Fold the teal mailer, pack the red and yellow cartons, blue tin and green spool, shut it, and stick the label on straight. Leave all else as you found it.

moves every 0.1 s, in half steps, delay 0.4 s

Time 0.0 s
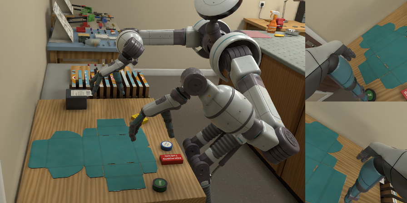C525 R456654603500600499402500482119t521486652i530630654m506630655e471615722 L513644493500600501598500518119t521513652i530370654m506370654e635649502

hold
R500494500e504518494 L500494500
R500480500e511542491 L500480500e498488501
R500462500e520548485 L500462500e496474502
R499448498499500503500e523538479 L500448500499500503500e496462500
R499442498e524528476 L500442500e495456498
R502446499e523516477 L500448500e495456498
R500452500e522502481 L500454500e496458500
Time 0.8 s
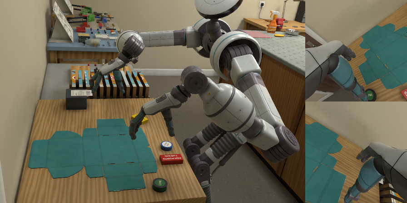C525 R456651603500600499402500482119t521486652i530630654m506630655e472619721 L513641493500600501598500518119t521513652i530370654m506370654e634648502

R500458500e523498483 L500458500e498458501
R500460500e526498484 L500458500e501458502
R502462499e529498483 L500458500e501458502
R502466499e535504480 L502464499e502460504
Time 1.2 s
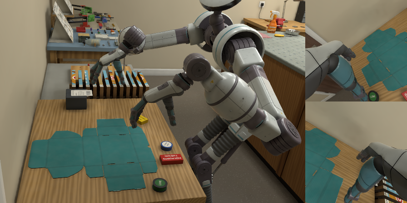C525 R456639603499600499402499482119t521486652i530630654m506630655e477624717 L513629493499600500598501518119t521513652i530370654m506370654e633639502

R502478499e541512480 L502476499e505464507
R502498499501500497500e543530479 L500494500501500497500e505478507
R502508499e528532483 L500504500
Re509520491
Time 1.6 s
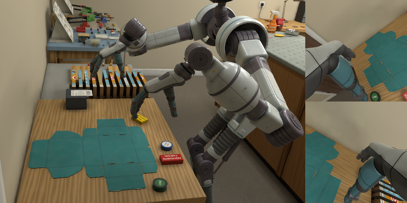C525 R456630603499600499402499482119t521486652i530630654m506630655e482624713 L513620493499600500598501518119t521513652i530370654m506370654e633630502

hold
hold
hold
B500501500
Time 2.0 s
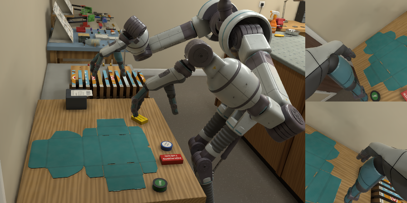C525 R456630603501600499402501482119t521486652i530630654m506630655e490629710 L514620493501600501598499518119t521513652i530370654m506370654e634625503

B499504501
B497509501
B496513502
B495517502
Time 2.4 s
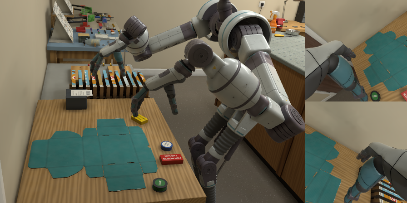C525 R456629603500600499402500482119t521486652i530630654m506630655e490629709 L514619493500600501598500518119t521513652i530370654m506370654e634626503

B494521503
B493524503
B492527504
B491530504
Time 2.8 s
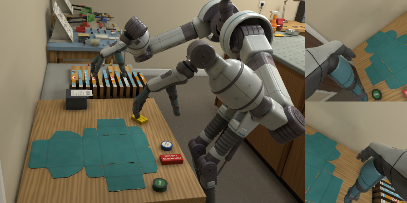C525 R458629599500600499402500482119t521486652i530630654m506630655e491629706 L516619489500600500598500519119t521513652i530370654m506370654e636626500

B490533505
B490535505
B489537505
B489538505
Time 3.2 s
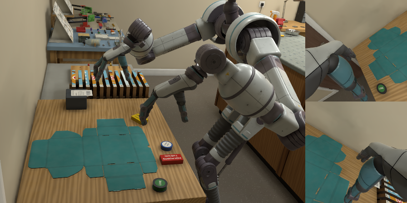C525 R463629587500600499402500481119t521486652i530630654m506630655e495629696 L523619478500600500598500520119t521513652i530370654m506370654e642626491

B488539506
B488539506
R500500500 B488540506
B488540505
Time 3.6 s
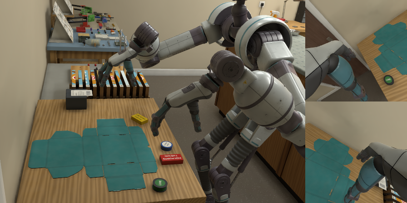C525 R472629571500600499402500480119t521486652i530630654m506630655e502629680 L532619462500600501598500521119t521513652i530370654m506370654e651626478

B488539505
B489537505
B490535505
B490534505
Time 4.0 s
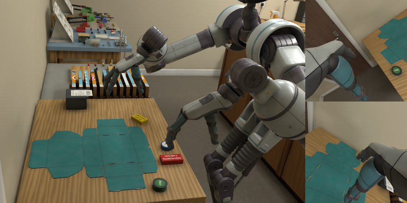C525 R481629553500600499402500478119t521486652i530630654m506630655e509629663 L544619446500600501597500523119t521513652i530370654m506370654e662626463

B491532505
B491529504
B492525504
B493522503
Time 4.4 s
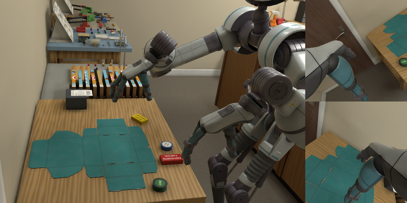C525 R490629537500600500403500476119t521486652i530630654m506630655e517629647 L554619430500600501597500524119t521513652i530370654m506370654e673626449

B495518503
B496514502
B497510501
B498507501
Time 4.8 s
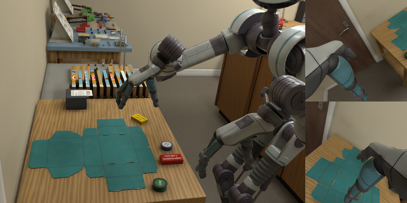C525 R497629524500600500403500475119t521486652i530630654m506630655e523629634 L563619418500600501597500525119t521513652i530370654m506370654e681626439

hold
hold
hold
hold
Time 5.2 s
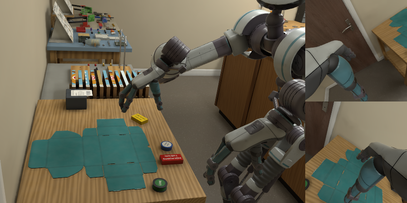C525 R501629518500600500403500475119t521486652i530630654m506630655e526629627 L567619413500600501597500526119t521513652i530370654m506370654e685626433

Ri498500500m500490500
Ri496500500m500463493
Ri493500499m501436468
Ri494500499m502441450
